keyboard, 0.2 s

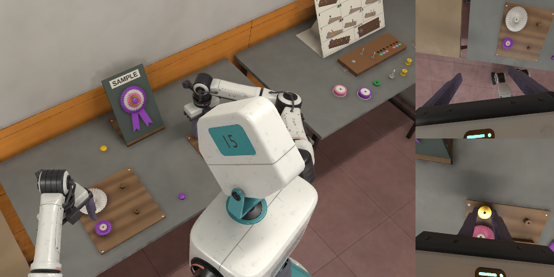R 37 1441 1171, 0 100 0, 82 0 58, 37. L -316 1213 608, 0 100 0, 61 0 79, 128. Base. Camera 2251, 3 79 62, 100 -4 0

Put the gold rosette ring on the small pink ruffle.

R> r1 x7
